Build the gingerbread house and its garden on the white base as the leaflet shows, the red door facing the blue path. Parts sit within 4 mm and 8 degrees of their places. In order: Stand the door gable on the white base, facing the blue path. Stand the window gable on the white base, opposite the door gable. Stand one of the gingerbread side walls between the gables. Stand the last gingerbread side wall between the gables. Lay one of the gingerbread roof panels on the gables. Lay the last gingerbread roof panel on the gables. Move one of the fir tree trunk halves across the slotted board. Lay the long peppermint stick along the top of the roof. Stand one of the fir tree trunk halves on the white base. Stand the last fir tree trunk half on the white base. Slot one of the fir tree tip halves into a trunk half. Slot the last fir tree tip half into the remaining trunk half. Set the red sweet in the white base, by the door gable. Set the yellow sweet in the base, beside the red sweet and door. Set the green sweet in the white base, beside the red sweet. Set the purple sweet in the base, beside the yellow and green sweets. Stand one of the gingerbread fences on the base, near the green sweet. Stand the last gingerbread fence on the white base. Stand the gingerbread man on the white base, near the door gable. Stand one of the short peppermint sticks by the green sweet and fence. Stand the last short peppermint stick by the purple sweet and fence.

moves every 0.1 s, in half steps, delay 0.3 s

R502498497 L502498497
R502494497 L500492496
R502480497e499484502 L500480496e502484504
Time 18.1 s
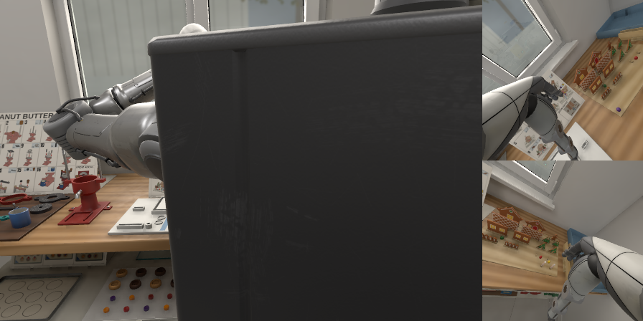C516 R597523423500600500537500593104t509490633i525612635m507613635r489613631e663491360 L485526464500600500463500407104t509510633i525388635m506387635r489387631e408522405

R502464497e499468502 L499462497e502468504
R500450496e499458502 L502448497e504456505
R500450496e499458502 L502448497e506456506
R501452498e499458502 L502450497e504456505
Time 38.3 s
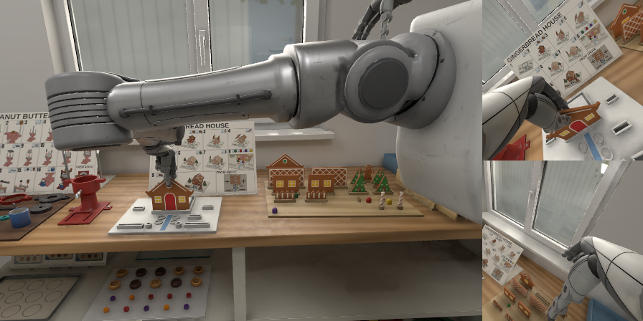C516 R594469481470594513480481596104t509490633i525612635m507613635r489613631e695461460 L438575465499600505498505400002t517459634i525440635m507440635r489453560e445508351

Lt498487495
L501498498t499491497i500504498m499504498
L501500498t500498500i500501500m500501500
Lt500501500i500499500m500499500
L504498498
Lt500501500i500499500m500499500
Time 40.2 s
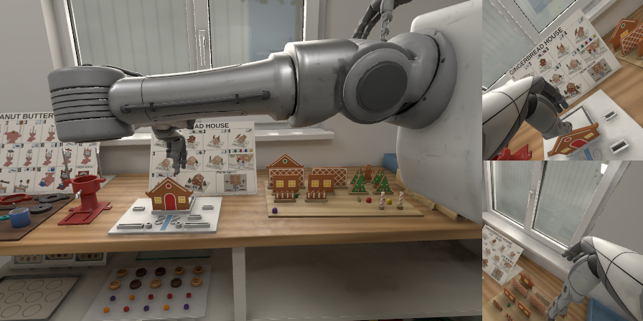C516 R595469481470594513480481596104t509490633i525612635m507613635r489613631e695461460 L449564472499600505498505400027t515471635i526427635m507428635r489456571e445505354

L599492556501502498500
L599494556
L599494556
L598494558r500500501
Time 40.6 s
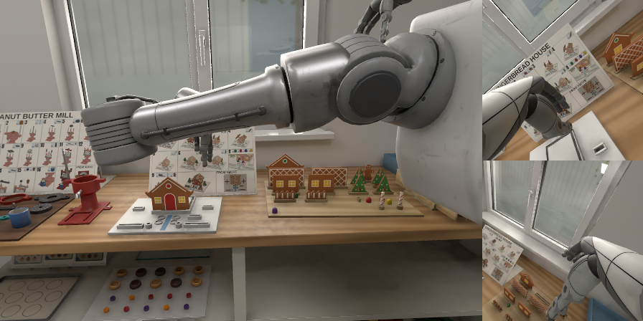C516 R594469481470595513480481596104t509490633i525612635m507613635r489613631e695461460 L469563485499600505497505400028t515471635i526427635m507428635r489456571e447517368

L598494558
L598494558
L599492556502502501500
L597492555e556516587
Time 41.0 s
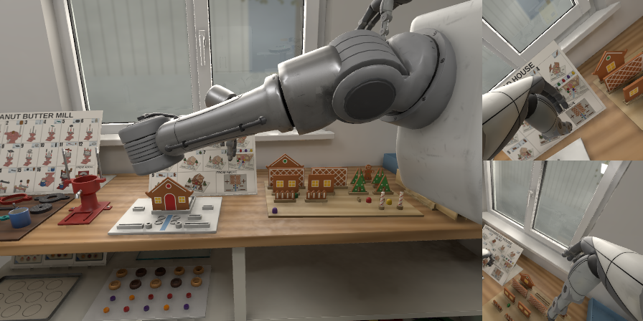C516 R595469481470594513480481596104t509490633i525612635m507613635r489613631e694461460 L490562498500600505496505400028t515471635i526427635m507428635r489456571e454527386

L597494555e561510585
L596494557
L598494558501502498500
L596498557
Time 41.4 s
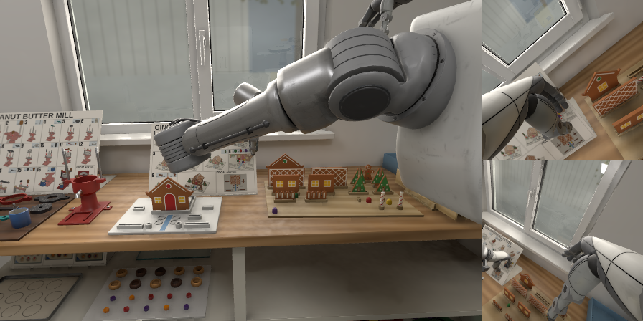C516 R595469481470594513480481596104t509490633i525612635m507613635r489613631e694461460 L510561511500600505496505400028t515471635i526427635m507428635r489456572e465532405

L591502554
L578508544
L559514533
L531522518
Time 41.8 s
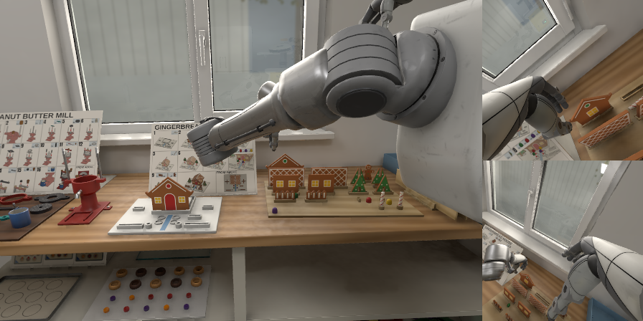C516 R595469482470594513480481596104t509490633i525612635m507613635r489613631e695461460 L531561524500600505495505400028t515471635i526427635m507428635r489456572e480534422

L509522505
L498516499
L497508498
L499502497
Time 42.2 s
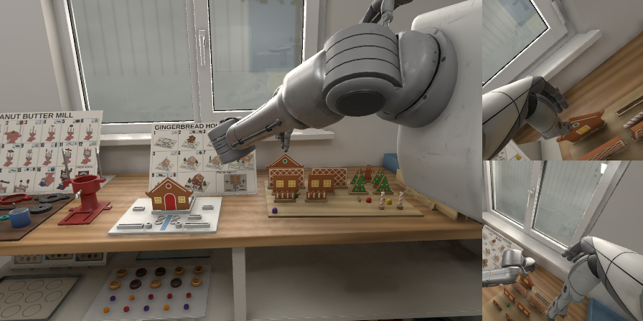C516 R595469482470594513480481596104t509490633i525612635m507613635r489613631e695461460 L542565531500600505495505400028t515471635i526427635m507428635r489456572e491535431

hold
hold
hold
hold
